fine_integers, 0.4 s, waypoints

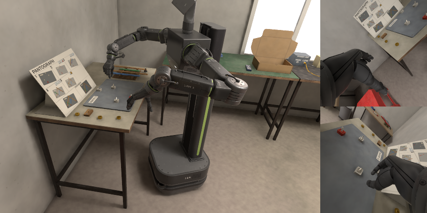R 489 -253 85, 0 0 -100, 48 88 0, 10, tips 12 24 104, 13 55 105, 5 37 62, -8 34 55, -18 33 50. L 398 371 193, 0 0 -100, -87 50 0, 81, tips 13 10 103, 18 -89 104, 3 -90 105, -11 -90 102, -24 -88 86. Base. Camera 560 1163 699, -26 -81 -52, -96 27 6
48886,-25291,8534,-7821,-30376,-50,968,1227,2351,10419,1258,5473,10531,545,3687,6229,-840,3351,5547,-1761,3269,4977,39800,37148,19343,15733,-27187,21,8060,1263,1034,10330,1774,-8905,10425,337,-8956,10524,-1054,-9010,10210,-2367,-8789,8573,0,0,0

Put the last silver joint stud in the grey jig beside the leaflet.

56055,-36398,8449,-15122,-27573,-7,983,1222,2369,10409,1244,5449,10528,535,3696,6190,-846,3343,5549,-1733,3271,4979,39805,37126,19344,15734,-27188,10,8060,1263,1033,10330,1774,-8905,10425,337,-8956,10524,-1054,-9010,10210,-2367,-8789,8573,3,9,3
